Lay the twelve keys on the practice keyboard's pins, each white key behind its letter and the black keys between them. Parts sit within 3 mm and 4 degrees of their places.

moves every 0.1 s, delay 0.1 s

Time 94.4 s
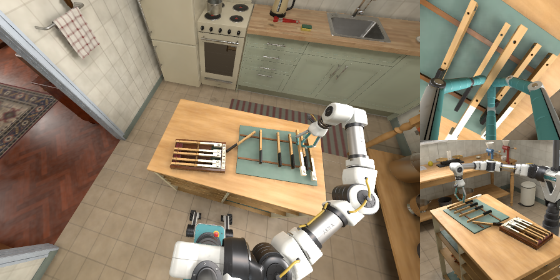C561 R634702353496600496599504486006t500486699i504505697m495505697e626642267

R435494501500483500500
R428497501500479500500i481487490m518487490
R425498501499477500500e490498514
R424498500499475501500
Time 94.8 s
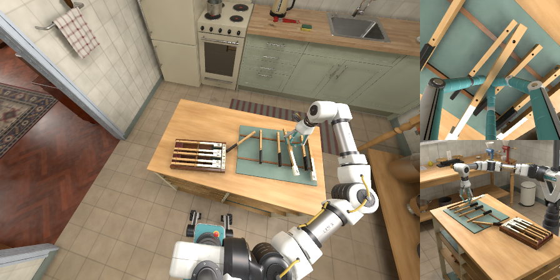C561 R615700354497600496600503503006t500486699i504505697m495505697e625641268

R424498500499475501500
R424498501500475501500
R424499501500475501500
R425499501500475500500
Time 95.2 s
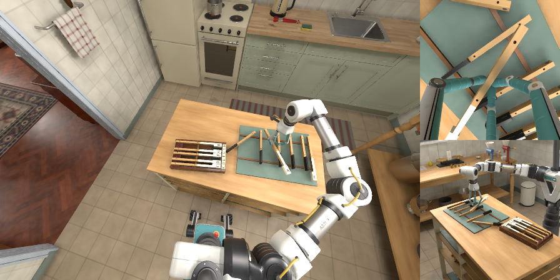C561 R591699354498600494595504531006t500486699i504506697m496506697e621640274

R425499501500475500500
R424498501500475500500i482485490e472496528
R424498500500475501500
R424498500500475501500
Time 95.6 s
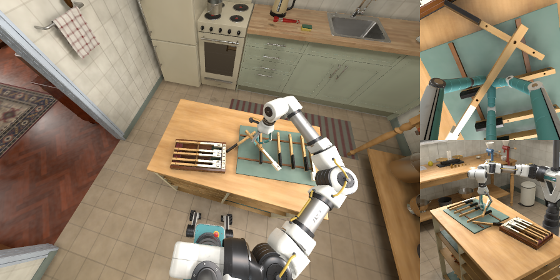C561 R567699354500600494582503556006t500486699i504506697m496506697e613639284

R425499500500475501500
R425499501500475501500
R425499501500475500500
R424499500500475500500
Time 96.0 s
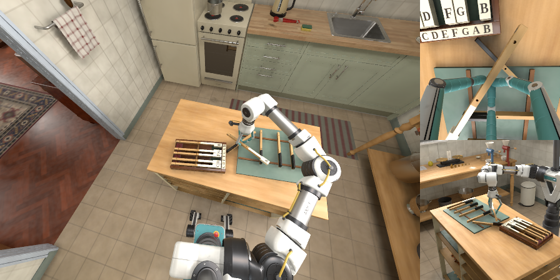C561 R542699355501600494563504577006t500486699i504506697m496506697e601638294

R424499500500475500500
R425499500500475500500e446496525
R425498501501475501500
R425498501501477501500
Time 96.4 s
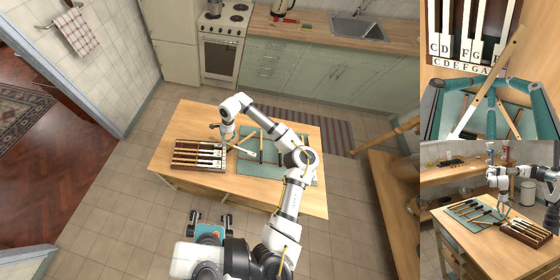C561 R518699356503600494539504592006t500486699i504506697m496506697e584638304

R424498501501480501500
R425499500500484500500
R425500500500488500500
R430502500500492500500
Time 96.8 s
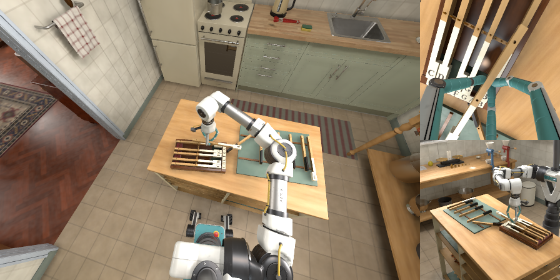C561 R494699357504600495516504599006t500486699i504506697m496506697e565636310

R436506500
R451510500
R466514500
R482512499
